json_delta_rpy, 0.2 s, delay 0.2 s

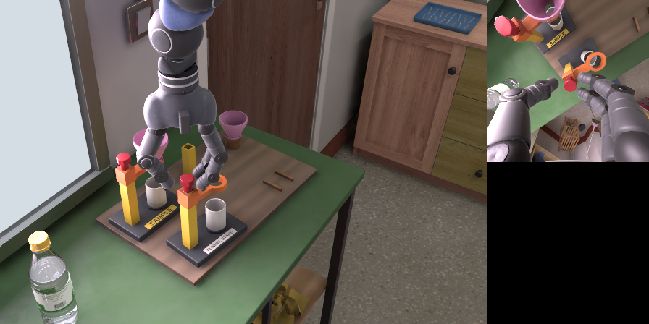R 651 -382 192, 0 0 -100, -97 -25 0, 33, tips 0 -29 177, 15 27 178, -15 27 178. Base. Camera 552 358 804, 0 -79 -62, -100 -1 2

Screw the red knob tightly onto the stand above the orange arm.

{"arm": {"position": {"x": -0.8, "y": 1.0, "z": 0.0}, "rotation": {"roll": -0.2, "pitch": -0.4, "yaw": 21.4}}}
